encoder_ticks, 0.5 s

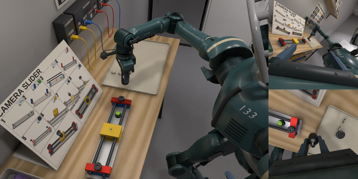R joints 84 72 -75 110 -89 99 26, 409 -355 102, 0 -1 -100, 20 -98 1, 32. L joints 9 51 35 126 -45 81 -6, 308 243 307, 19 -97 -13, -88 -22 42, 110. Torso joints 296. Base. Camera 482 395 792, -11 -69 -71, -99 15 0
3002,2870,1189,3304,1031,3178,2349,32,2146,2631,2445,3479,1541,2968,1981,110,296,0,0,2048

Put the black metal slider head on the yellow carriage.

3020,2633,1173,3241,1014,3191,2522,0,2146,2631,2445,3479,1542,2968,1981,110,296,0,0,2048
